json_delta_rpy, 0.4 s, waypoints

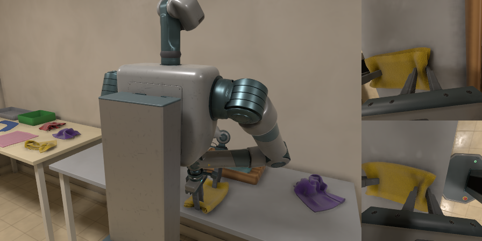R 305 -5 819, 25 -1 -97, -97 4 -25, 30. L 506 -13 819, -26 1 -97, 96 -4 -26, 30. Base. Camera -666 -417 1532, 85 45 -28, 47 -88 1

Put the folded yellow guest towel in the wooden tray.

{"right": {"position": {"x": 6.3, "y": -0.5, "z": -0.8}, "rotation": {"roll": -0.2, "pitch": -3.9, "yaw": 0.0}, "grip": 0.17}, "left": {"position": {"x": -6.1, "y": 0.9, "z": 0.2}, "rotation": {"roll": 0.1, "pitch": 3.7, "yaw": 0.1}, "grip": 0.18}, "base": {"forward": -0.1, "left": 0.2, "turn_left": 0.0}}
